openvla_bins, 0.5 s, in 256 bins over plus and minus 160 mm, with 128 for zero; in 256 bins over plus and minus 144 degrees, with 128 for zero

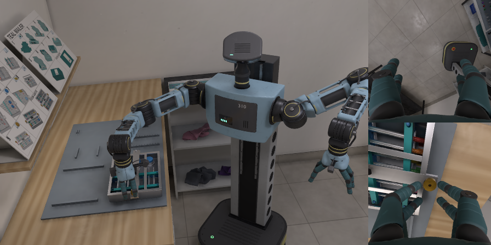R -209 262 1359, 7 85 52, 29 48 -83, 29, tips 18 -23 131, 19 23 131, -19 23 131, -19 -23 131. L 524 211 1274, 6 85 52, -84 -23 48, 112, tips 19 66 131, 19 -66 131, -19 -66 131, -19 66 131. Base. Camera 980, -6 -86 -51

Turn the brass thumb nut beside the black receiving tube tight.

141 131 122 125 83 101 66 128 128 128 128 128 128 128 128 128 128 128 128 128 128 128 128 128 128 255 128 128 128 128 128 128 128 128 128 128 128 128 128 128 128
